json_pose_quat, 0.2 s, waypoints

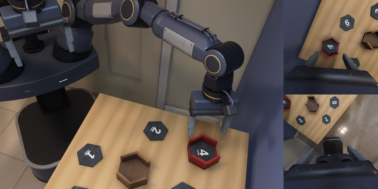R 445 18 304, 0 0 -100, 0 -100 0, 110. L 697 350 100, 18 -9 -98, -41 -91 1, 81. Camera 973 -2 714, -58 31 -76, 45 89 2
{"right": {"position": [0.445, 0.018, 0.304], "rotation": [0.001, 1.000, 0.000, -0.001], "gripper": 0.110}, "left": {"position": [0.697, 0.350, 0.100], "rotation": [0.025, 0.972, -0.210, 0.100], "gripper": 0.081}}

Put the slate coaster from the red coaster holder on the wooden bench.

{"left": {"position": [0.720, 0.343, 0.082], "rotation": [0.030, 0.962, -0.243, 0.117]}}
